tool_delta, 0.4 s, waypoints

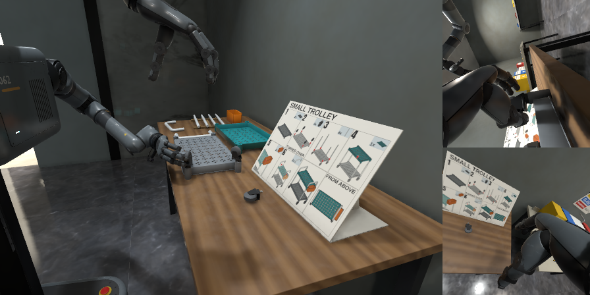R -77 31 498, -1 100 0, 99 1 -11, 96, tips 17 -13 122, 29 106 123, 6 107 125, -18 107 121. L -129 342 799, 93 31 -17, 7 28 96, 51, tips 17 -13 124, 27 -81 125, 6 -80 125, -13 -40 66. Base. Camera 413, 0 35 94, 100 0 0

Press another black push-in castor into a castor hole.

R500500500 L459488464500500500507t500504500i500496500m500495500r500500501 B500500500
